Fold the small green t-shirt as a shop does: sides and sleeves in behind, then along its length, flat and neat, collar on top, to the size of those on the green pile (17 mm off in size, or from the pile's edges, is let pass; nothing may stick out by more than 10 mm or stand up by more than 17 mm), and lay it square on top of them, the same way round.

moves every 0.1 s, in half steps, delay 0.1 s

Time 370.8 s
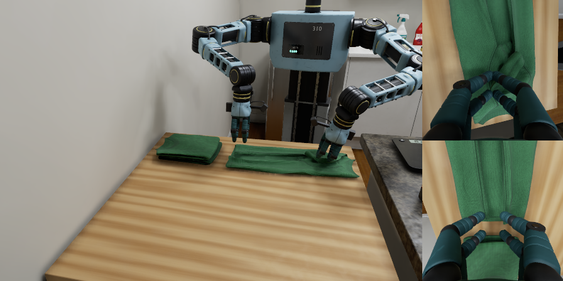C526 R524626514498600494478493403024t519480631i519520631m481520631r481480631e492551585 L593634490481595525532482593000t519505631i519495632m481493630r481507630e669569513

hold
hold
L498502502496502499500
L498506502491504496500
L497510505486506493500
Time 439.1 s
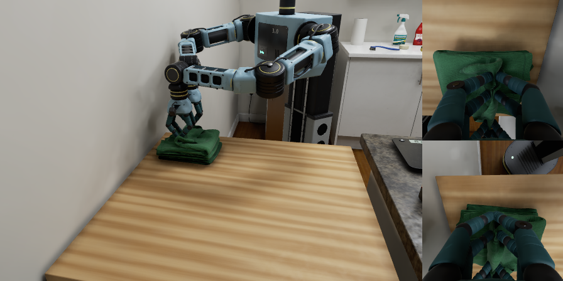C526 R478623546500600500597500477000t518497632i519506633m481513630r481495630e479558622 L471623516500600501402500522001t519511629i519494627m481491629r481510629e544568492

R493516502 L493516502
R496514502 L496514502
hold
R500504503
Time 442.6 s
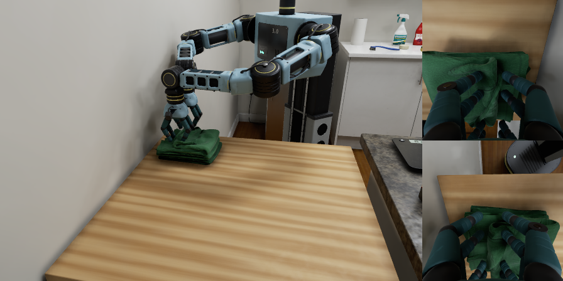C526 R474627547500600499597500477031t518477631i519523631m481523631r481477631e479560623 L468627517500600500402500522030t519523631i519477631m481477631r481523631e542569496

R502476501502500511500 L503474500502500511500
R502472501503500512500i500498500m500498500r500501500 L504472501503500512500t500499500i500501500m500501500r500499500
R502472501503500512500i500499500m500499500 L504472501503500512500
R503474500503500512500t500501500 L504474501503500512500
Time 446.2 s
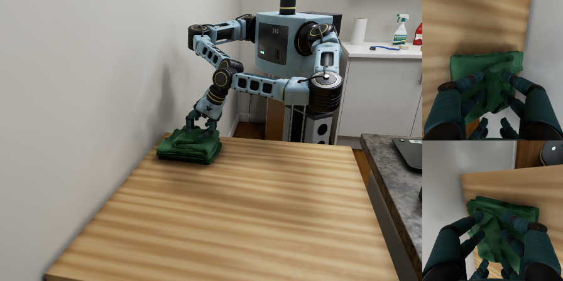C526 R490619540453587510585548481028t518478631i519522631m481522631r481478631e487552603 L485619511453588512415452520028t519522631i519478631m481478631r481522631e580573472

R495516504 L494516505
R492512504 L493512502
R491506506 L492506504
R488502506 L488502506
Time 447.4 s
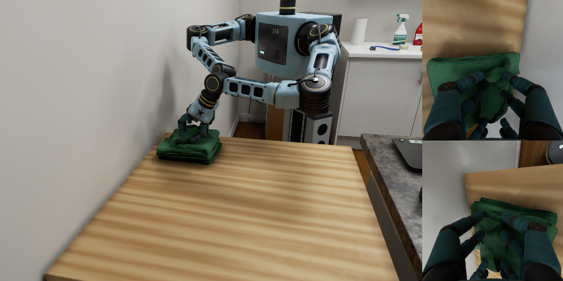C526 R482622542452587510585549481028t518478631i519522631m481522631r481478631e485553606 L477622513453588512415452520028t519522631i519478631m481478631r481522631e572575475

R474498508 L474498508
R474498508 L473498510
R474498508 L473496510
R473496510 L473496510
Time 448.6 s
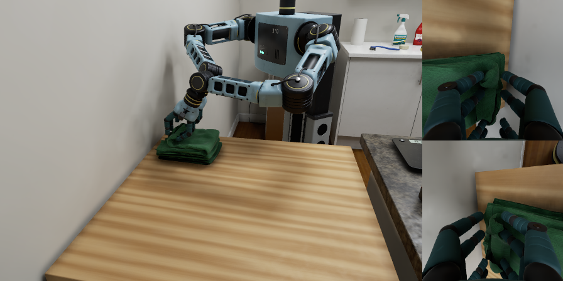C526 R471622544452587510585549481028t518478631i519522631m481522631r481478631e482552611 L466622516453588512415452520028t519522631i519478631m481478631r481522631e563576480

hold
R494498505 L492498504
R485498506 L484498505
R478498509 L478496506
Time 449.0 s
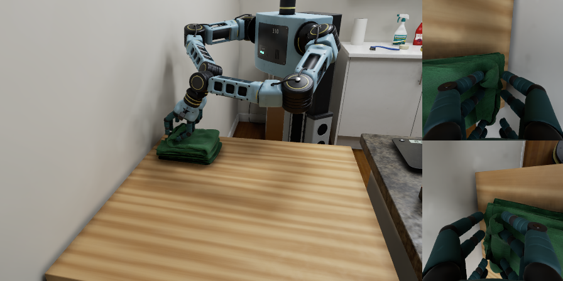C526 R471621544452587510585549481028t518478631i519522631m481522631r481478631e482552611 L465622516453587512415451520028t519522631i519478631m481478631r481522631e562576481

R476498509 L477498508
R476498509 L477498508
R477498508 L477498508
R478498509 L477496508
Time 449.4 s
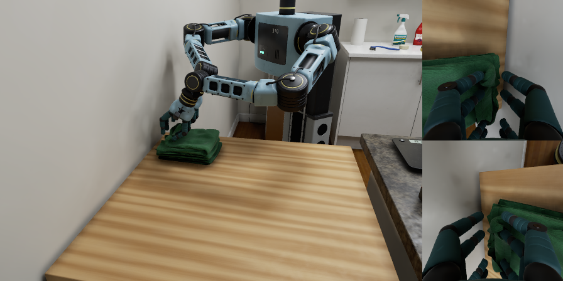C526 R467621546452587510585549481028t518478631i519522631m481522631r481478631e481551613 L461622517453588512415452520028t519522631i519478631m481478631r481522631e558575483

R478498509 L475498506502498501500
R478500509 L475498506
R477500508 L477498508
R477500508 L477498508
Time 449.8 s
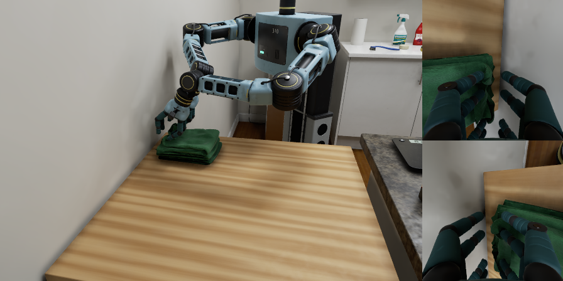C526 R463621547452587510585549481028t518478631i519522631m481522631r481478631e481551614 L456621517453587512415451519028t519522631i519478631m481478631r481522631e555575485

R477500508 L477500508
R477500508 L477500508
R477502508 L477500508
R477502508 L477500508
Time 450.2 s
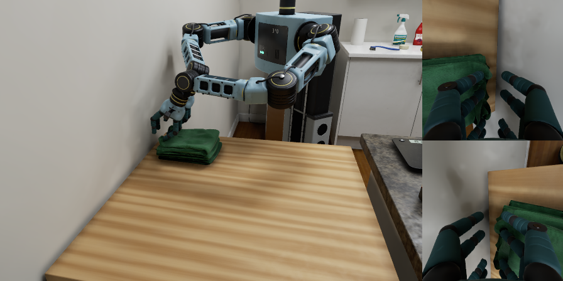C526 R459622547452587510585549481028t518478631i519522631m481522631r481478631e480551615 L452622518453587512415451519028t519522631i519478631m481478631r481522631e552575488

R480502507 L480500507
R485502506 L485500506
hold
hold
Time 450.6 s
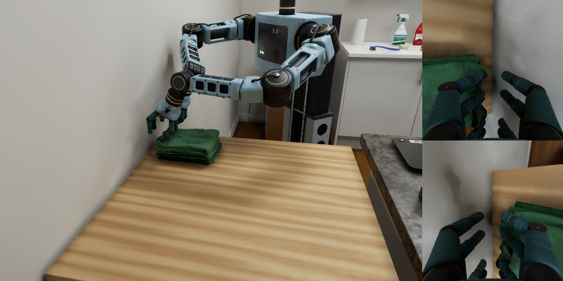C526 R456622548452587510585549481028t518478631i519522631m481522631r481478631e480552616 L449622519453587512415451519028t519522631i519478631m481478631r481522631e549574490

R502498501
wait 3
R495500504498502499500t500501500i500499500m500499500 L495500504497500500500t500499500i500501500
R489500504t500505499i500493498m500493498r500506499 L489500504t500495499i500507499m500506499r500494499
R482502507t500503500i500497500m500497500r500503500 L484502505t500497500i500503500m500503500r500497500
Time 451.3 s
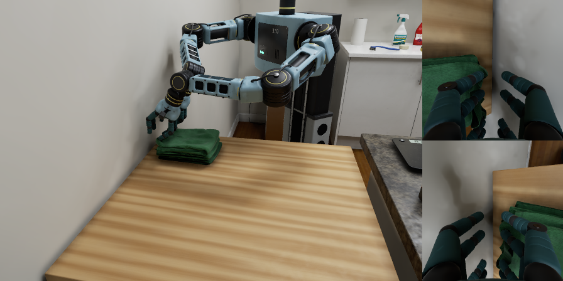C526 R456622548452587510585549481028t518478631i519522631m481522631r481478631e480552616 L449622519453587512415451519028t519522631i519478631m481478631r481522631e549574491

R481502506t500506499i500491498m500491498r500509498 L482502504t500494499i500508498m500508498r500491498
R481504506t500501501i500499501m500499501r500501501 L482502504t500498501i500501501m500501501r500499501
R482502507t500505499i500493498m500493498r500507498 L482502504t500495499i500508498m500507498r500493498
R484502505t500501500i500500501m500501501r500500501 L483502502500500500500t500499500i500500501m500500501r500500501
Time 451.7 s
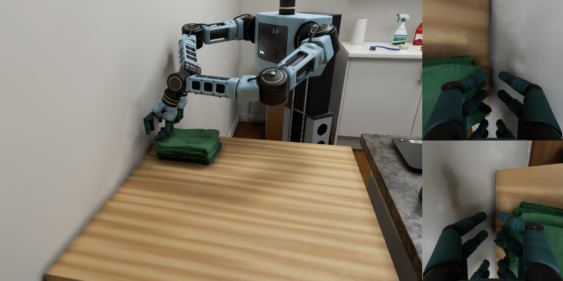C526 R453623549453588510585548480017t518483631i519516630m481515630r481484630e480552617 L446623520453587511415451519017t519517631i519484630m481484630r481516630e546574493

R485500506t500505498i500493498m500493498r500507498 L485500504t500494498i500508498m500507498r500492498
R488498506t500499500i500502501m500502501r500498501 L488498503t500501500i500498501m500498501r500502501
R491496506t500499501r500498501 L492496504t500501501m500498501
R493490502 L495490504
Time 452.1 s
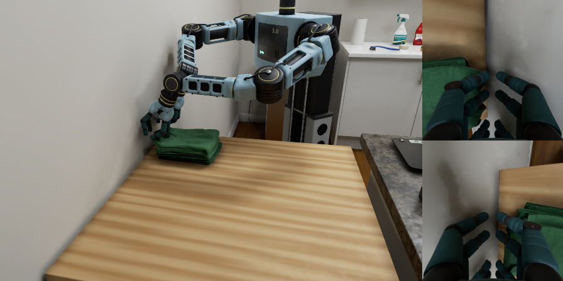C526 R450623550453588510585548480011t518486630i519513630m481513630r481487630e479552618 L443623520453587512415452519010t519514630i519488630m481487630r481513630e544573496

R496482502 L499482502
R500472500 L502472501
R504464501 L504462501
R510454500 L508454499
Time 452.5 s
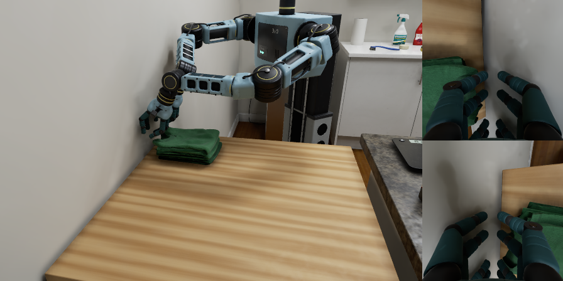C526 R449620550453588510585548480016t518484631i519516631m481515631r481484631e479551618 L442620520453587512415452519015t519516631i519485631m481484631r481516631e543572496

R516448499t500499500i500501500m500502500r500499500 L514448498t500501500i500498500m500499500r500501500
R524444498 L525444496
R534444495t500498500i500502500m500502500r500498500e502466497 L534442495t500502500i500498500m500498500r500502500
R544446491r500498500e504468495 L546446492
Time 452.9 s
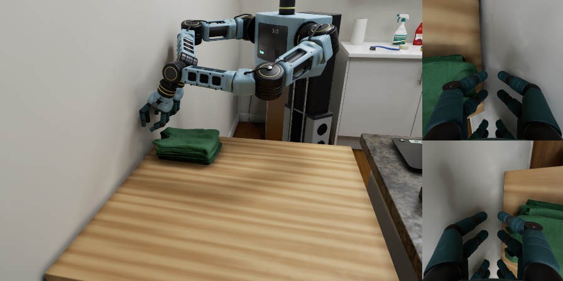C526 R451612549453588509585548480017t518483631i519516631m481517631r481484631e479546619 L444612520453587511415451519017t519516631i519483631m481484631r481516631e545569492

R553454490t500498500i500503500m500502500r500497500 L554454491t500502500i500498500m500498500r500503500
R560462487r500498500 L561464488t500502500m500498500
R560472487 L561474488
R544482491 L544484491
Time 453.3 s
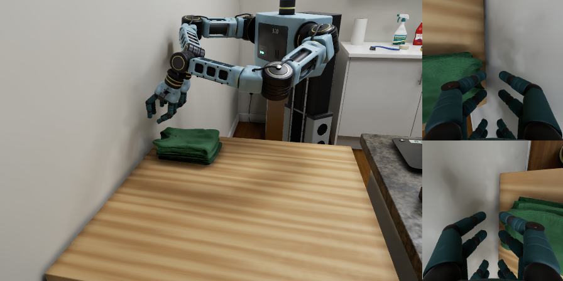C526 R459605547453588509585548480022t518481631i519519631m481519631r481481631e480543617 L453605518452587511415451519021t519519631i519482631m481481631r481519631e551568485

L526492495
L510496500
hold
R502500504
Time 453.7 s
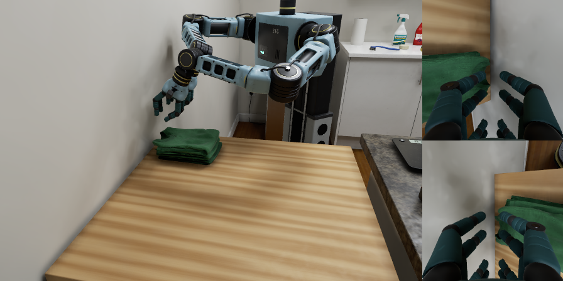C526 R463604546453588510585548480022t518481631i519519631m481519631r481481631e480542616 L457604517453587511415451519022t519519631i519481631m481481631r481519631e553568483

hold
hold
R501502498495498494500 L502502501500502493500
R499506494491498488500 L502506501502502484500
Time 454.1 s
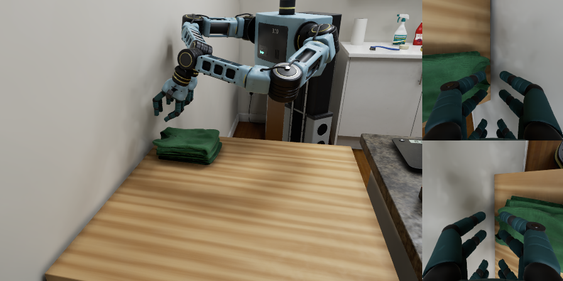C526 R463604546453588510585548480022t518481631i519519631m481519631r481481631e480542616 L457604517453587512415451519022t519519631i519481631m481481631r481519631e553568483

R497514490489498482500 L500514503502502477500
R497520490487498480500 L500520503502502474500
R497528488487498478500 L502528504502502474500
R498534489486498479500 L502534504502502474500
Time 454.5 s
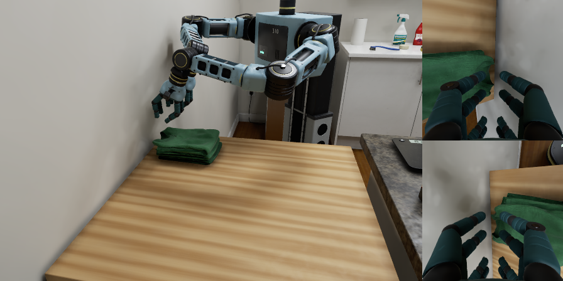C526 R463606545461592504590539478022t518481631i519519631m481519631r481481631e479545618 L457606517464592513410462520022t519519631i519481631m481481631r481519631e548567487

R498540489486498479500 L503538502502502474500
R498542489486496479500 L502542504502502477500
R497544490486496479500 L502544504502502477500
R498544489487496478500 L500544503502502477500
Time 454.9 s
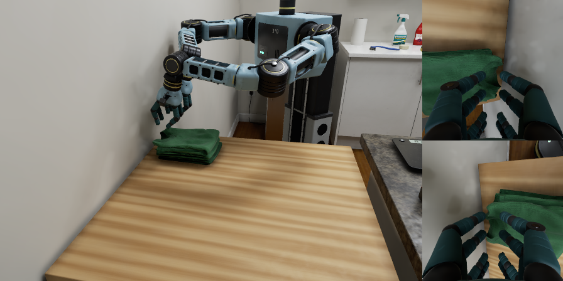C526 R463613542472596496594526477022t518481631i519519631m481519631r481481631e478550621 L457613517477596515405475520022t519519631i519481631m481481631r481519631e544567492

R498542489486498479500 L502542501502502474500
R498540489486498479500 L502540501502502474500
R498538489486498479500 L502536501502502474500
R499534492486498479500 L502534504501502476500
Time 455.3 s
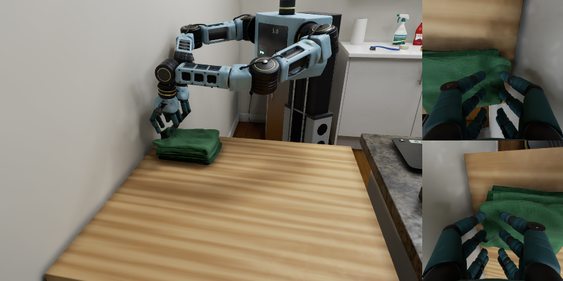C526 R463620540484598489596513477022t518481631i519519631m481519631r481481631e478555622 L457620517491598517403488521022t519519631i519481631m481481631r481519631e538566501

R499532494 L503530502500502483500
R501526496 L503526502
R503522500 L504522501
R504520498 L506520502
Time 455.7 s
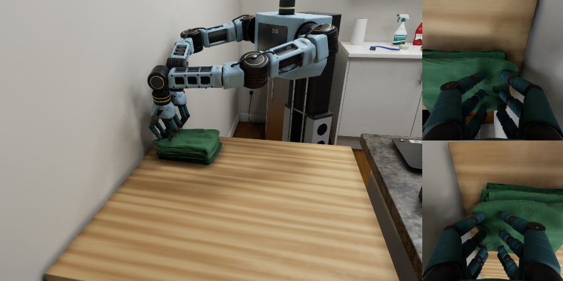C526 R462625539492598484597504477022t518481631i519519631m481519631r481481631e479558622 L457625518501598518403497522022t519519631i519481631m481481631r481519631e534564508

R504518501 L506516499
R502516501 L504514501
R502512501 L504512501
R502508501
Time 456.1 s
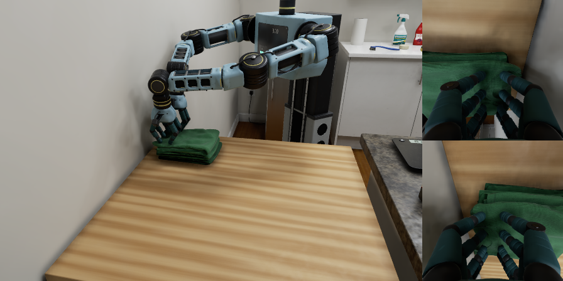C526 R462628539492598484597504477022t518481631i519519631m481519631r481481631e479560622 L457628518501598518403497522022t519519631i519481631m481481631r481519631e533565509

R503504502 L504506501
R502502504 L504502498
R504500505 L504500495
R502500507 L504498495
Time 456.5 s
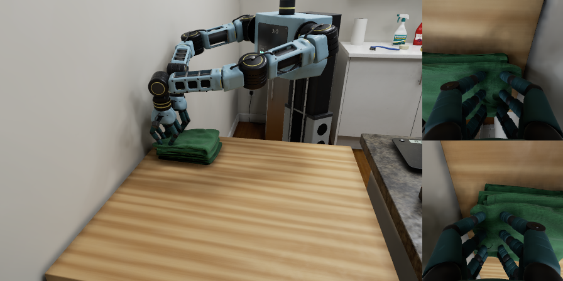C526 R462629539492598484597504477022t518481631i519519631m481519631r481481631e479560622 L457629517501598518403497522022t519519631i519481631m481481631r481519631e533565510

R504500508 L504498495
L504498495
R504500505 L504498495
R504498505 L502498497
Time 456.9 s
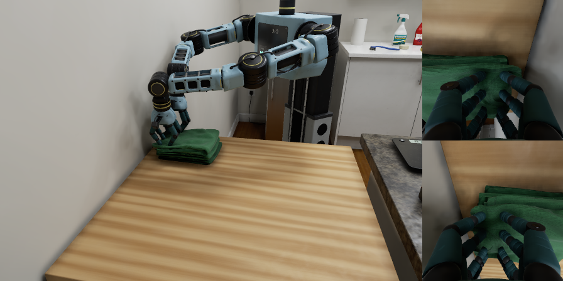C526 R463629540492598484597504477022t518481631i519519631m481519631r481481631e479560623 L457629516501598518403497522022t519519631i519481631m481481631r481519631e533565510

hold
hold
hold
hold
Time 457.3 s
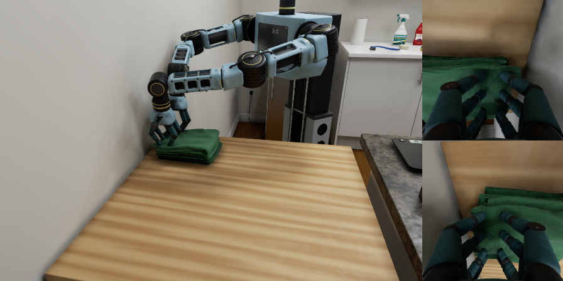C526 R463629540492598484597504477022t518481631i519519631m481519631r481481631e479560624 L457629516501598518403497522022t519519631i519481631m481481631r481519631e533565511

hold
hold
R503500500 L509498502
hold
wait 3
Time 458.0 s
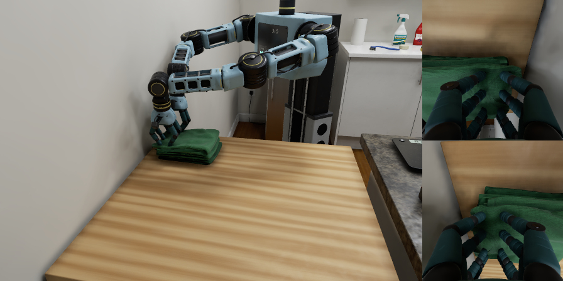C526 R463629540492598484597504477022t518481631i519519631m481519631r481481631e479560623 L457629516501598517403497522022t519519631i519481631m481481631r481519631e533565509

hold
R502490501t500499500m500501500 L506490502i500499500
R502480501 L506480502
R502472501 L504472501
R504470501 L504470501
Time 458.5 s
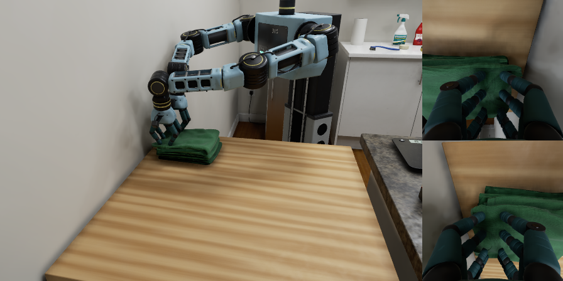C526 R463627540492598484597504477023t518480631i519519631m481520631r481481631e479559624 L457627516501598517403497522022t519519631i519481631m481481631r481519631e534565508

R504472501 L507472500
R507474500501500498500 L511474498
R517474500 L520474493497500500500
R530474497504498498500 L530474487
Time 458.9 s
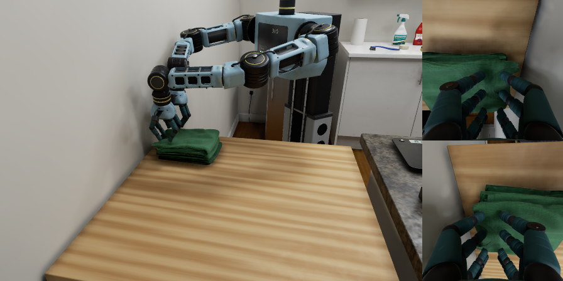C526 R464623540492598484597504477023t518480631i519519631m481520631r481481631e478557624 L458623516501599517403497522023t519519631i519480631m481481631r481519631e535564505

R546474495505498496500 L544474481494500501500
R558474493508500496500 L555476476494500501500
R563478492508500496500 L563478472493500500500
R565482494507500498500 L565482474493500500500
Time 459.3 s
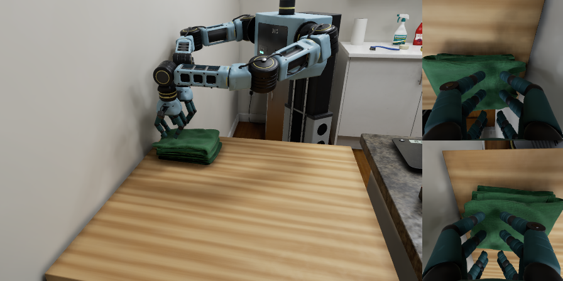C526 R471619539494599487597503478023t518480631i519519631m481520631r481481631e478556622 L465619512500599514403497522023t519519631i519480631m481481631r481519631e542565494

R563488492505500496500 L562490477494500498500
R559494492505500496500 L559494482494500498500
R559500492506500495500 L559500484494500498500
R560504490508500496500 L560506487493500500500
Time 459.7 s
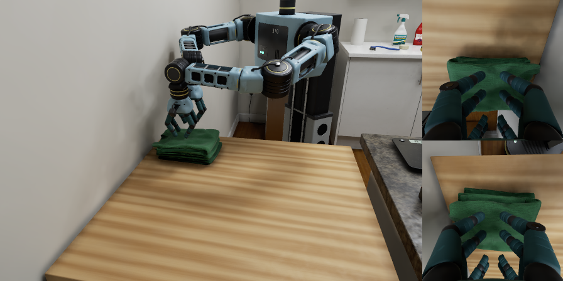C526 R481618537496599490597502478023t518480631i519519631m481520631r481481631e479555619 L475618508500600510403498522023t519519631i519480631m481481631r481519631e550567486

R560510490508498496500 L561510488493500500500
R558512489507498498500 L558512489493500500500
R553516490505500496500 L552514491494500498500
R544516491505500496500 L545518494494500498500
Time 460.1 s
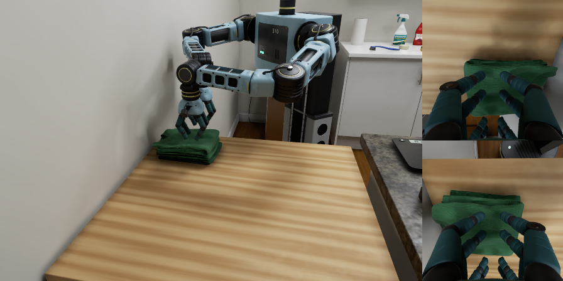C526 R490620535498600494598501478023t518480631i519519631m481520631r481481631e481556614 L484620506500600506403498522023t519519631i519480631m481481631r481519631e557568480

R532518494506500495500 L532518497493500500500
R520516497 L520518500493500500500
R510516500504500498500 L512516501
R504516501 L506516502
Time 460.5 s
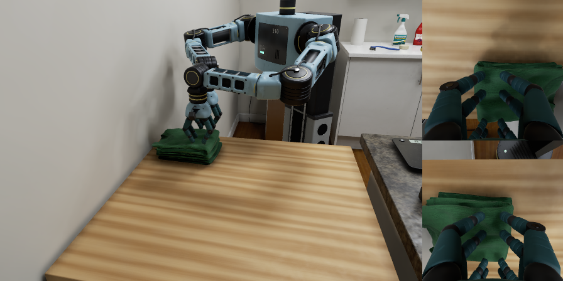C526 R494622534500600497598500478023t518480631i519519631m481520631r481481631e483558611 L488623505500600502403500522023t519519631i519480631m481481631r481519631e560569479

R503518502 L503516502
R503520502 L503518502
R503520502 L503520502
R503520502 L503520502
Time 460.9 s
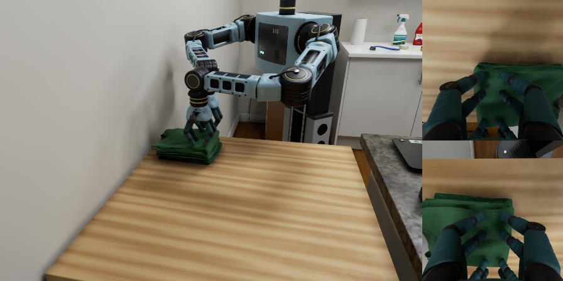C526 R494626534500600498598500478023t518480631i519519631m481520631r481481631e483559610 L488626505500600502403500522023t519519631i519480631m481481631r481519631e561570479

R503520502 L502522501
R503520502 L502520501
R503516502 L503516502
R503510502
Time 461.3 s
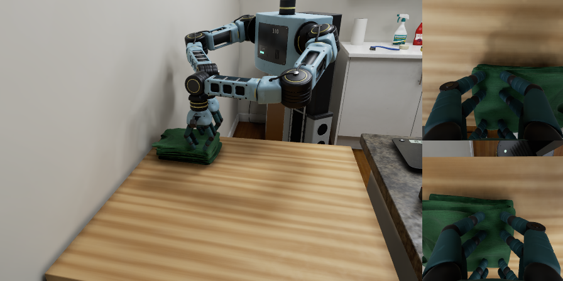C526 R495629534500600498598500478023t518480631i519519631m481520631r481481631e484561610 L488629505500600502403500522023t519519631i519480631m481481631r481519631e561572479

R505504504 L506504502
R506502505r500499500 L507500500
R509500504 L507500500
L507500500
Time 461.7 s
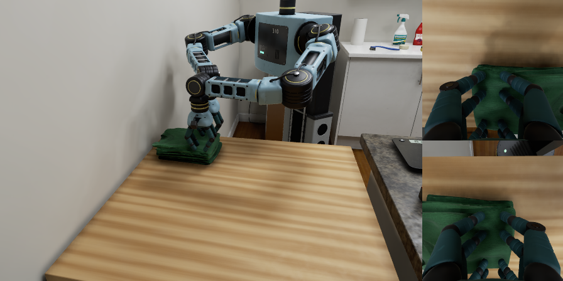C526 R495630535500600498598500478023t518480631i519519631m481520631r481481631e484561610 L489630505500600502403500522022t519519631i519481631m481481631r481519631e561572479

Lm500499501
L504498501
R503494502 L503494502
R502488504 L503486502i500500501
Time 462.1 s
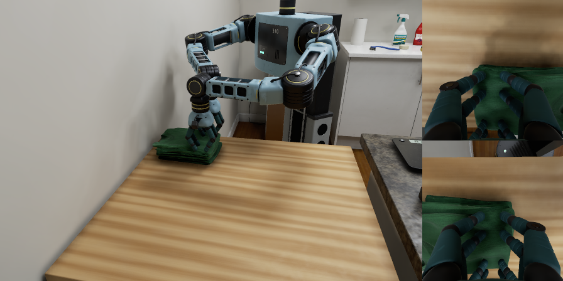C526 R496629535500600498598500478023t518480631i519519631m481520631r481480631e484561610 L490630505500600502403500522022t519519631i519481631m481481631r481519631e562572479

R502478504 L502476501m500499500
R500468503 L502468501m500499500
R500460503 L500460503
R500454503 L500454503
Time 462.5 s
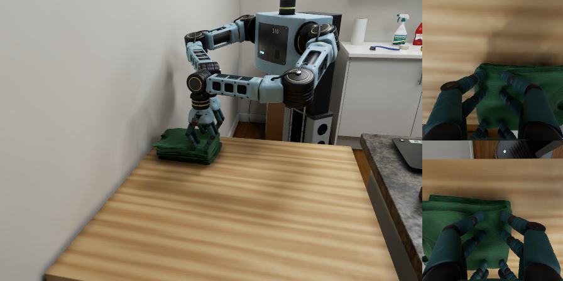C526 R496626535500600498598500478023t518480631i519519631m481520631r481480631e483560611 L490626505500600502403500522022t519519631i519480632m481480631r481519631e562571478

R500450503 L500450503
R500450503 L500450503m500501500
R500462503 L502462504
hold
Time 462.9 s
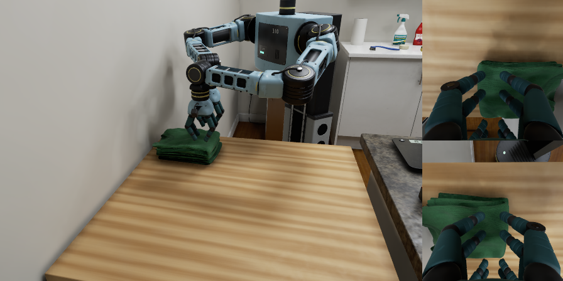C526 R496618535500600498598500478023t518480631i519519631m481520631r481480631e483556611 L490618505500600502403500522022t519519631i519481632m481480631r481519631e561568477

hold
L502496501
R502498501
hold
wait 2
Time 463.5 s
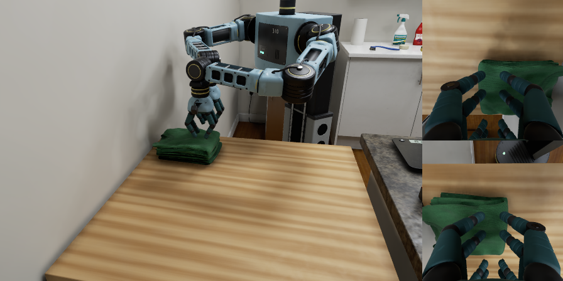C526 R496617535500600498598500478023t518480631i519519631m481520631r481480631e483555611 L490617505500600502403500522022t519519631i519481632m481481631r481519631e561567477

L498500503
hold
hold
hold
hold
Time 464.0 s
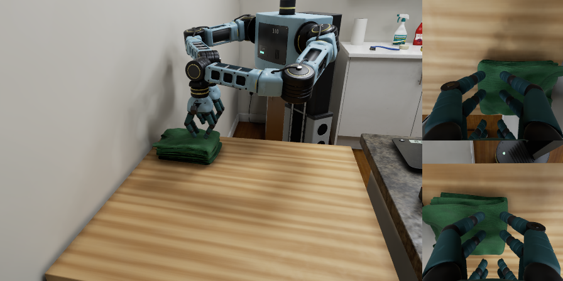C526 R496617535500600498598500478023t518480631i519519631m481520631r481480631e483555611 L489617505500600502403500522022t519519631i519480632m481481631r481519631e561567477

R499492504t500498500i500503500m500502500r500498500 L498494499t500503500i500497500m500497500r500503501
R497484508t500495500i500506500m500506500r500495500 L495492496t500505500i500495500m500494500r500505501
R493476510m500505500r500495500 L492488494t500506500
R492472511502500501500t500495500i500505500m500505500r500495500 L490488493i500496500m500495500r500505500
R492470511t500495500i500505500m500505500r500495500 L489486492t500505500i500495500m500495500r500505500
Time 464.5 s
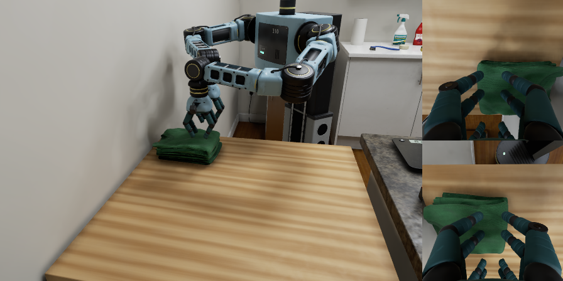C526 R495615535500600498598500478032t518476631i519524631m481524631r481476631e482554612 L488616504500600502403500522032t519524631i519476632m481476632r481523632e560567478

R493468512t500495500i500505500m500506500r500494500 L488486489t500504500i500495500m500495500r500505500
R490464513502500501500t500495500i500506500m500506500r500494500 L487484488t500506500i500494500m500494500r500506500
R489462514500500503500t500495500i500505500m500505500r500494500 L485484486
R486460515t500495500i500506500m500505500r500494500 L484484485497500500500t500506500i500494500m500494500r500507500
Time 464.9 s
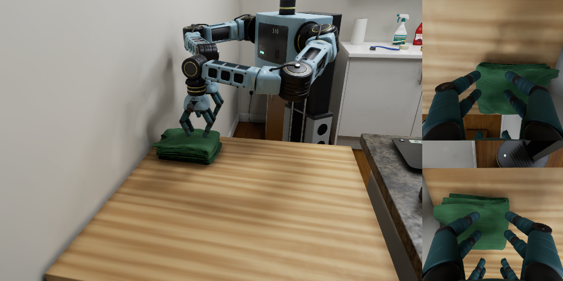C526 R494610537499600499598500478042t518471631i519529631m481529631r481471631e481552613 L486614502500600502403500522041t519529631i519472632m481471632r481528632e559566478

R487458518500500503500t500495500i500506500m500505500r500495500 L485486484
R485456516t500494500i500506500m500506500r500494500 L484486481t500506500i500493500m500493500r500507500
R484456518503500502500t500495500i500505500m500506500r500495500 L486486479
R484456518t500494500i500506500m500506500r500494500 L484488478t500506500i500493500m500493500r500507500
